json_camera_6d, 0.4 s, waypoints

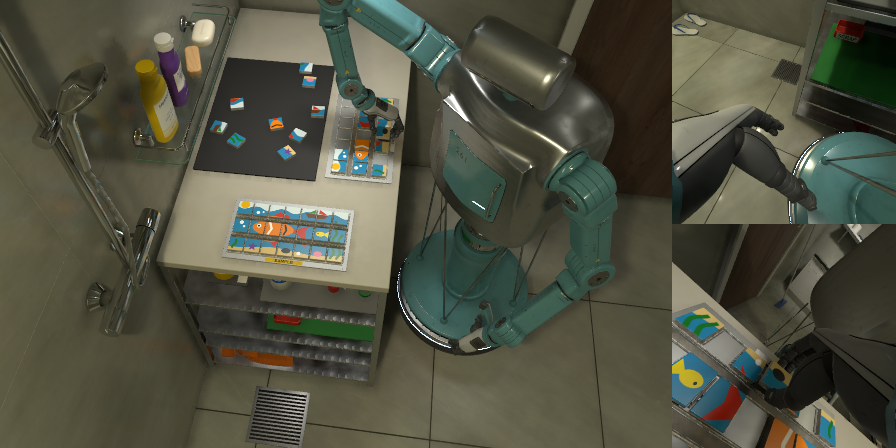R 141 -275 1819, 0 54 84, 99 10 -7, 35, tips 16 21 124, 21 71 125, 5 72 125. L 393 324 1868, 5 -15 99, 69 -71 -14, 96, tips 15 12 123, 21 -106 124, 4 -106 125. Base. Camera 2219, 0 -54 -84
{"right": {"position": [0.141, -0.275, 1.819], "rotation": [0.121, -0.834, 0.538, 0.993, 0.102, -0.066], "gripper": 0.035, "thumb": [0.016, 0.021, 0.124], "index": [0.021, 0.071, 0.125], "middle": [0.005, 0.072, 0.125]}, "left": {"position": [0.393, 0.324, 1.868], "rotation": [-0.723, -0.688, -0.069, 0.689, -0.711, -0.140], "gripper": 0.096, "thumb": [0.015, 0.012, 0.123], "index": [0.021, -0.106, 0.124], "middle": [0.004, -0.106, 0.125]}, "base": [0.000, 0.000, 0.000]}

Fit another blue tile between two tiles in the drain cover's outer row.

{"right": {"position": [0.141, -0.266, 1.832], "rotation": [0.122, -0.834, 0.537, 0.993, 0.102, -0.067], "gripper": 0.021, "thumb": [0.017, 0.032, 0.122], "index": [0.021, 0.064, 0.124], "middle": [0.005, 0.068, 0.124]}, "left": {"position": [0.393, 0.324, 1.868], "rotation": [-0.723, -0.687, -0.069, 0.689, -0.711, -0.140], "gripper": 0.096, "thumb": [0.015, 0.012, 0.123], "index": [0.021, -0.106, 0.124], "middle": [0.004, -0.106, 0.125]}, "base": [0.000, 0.000, 0.000]}
